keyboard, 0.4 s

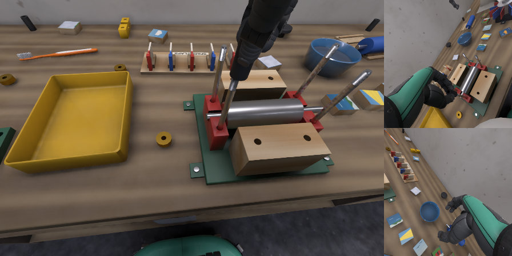R 428 7 324, 0 100 0, -52 0 85, 59, tips 15 10 124, 23 84 125, 6 84 126, -10 41 66, -21 39 59. L 53 59 130, -3 100 4, -40 2 -91, 9, tips 15 -33 125, 24 -55 125, 6 -59 126, -10 -43 56, -22 -41 51. Base. Head -7 36. Camera 248, 3 82 57, 100 -4 0

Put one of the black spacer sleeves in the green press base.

R> x1 L> d1 f13 x9 thumb 0 -2 -1
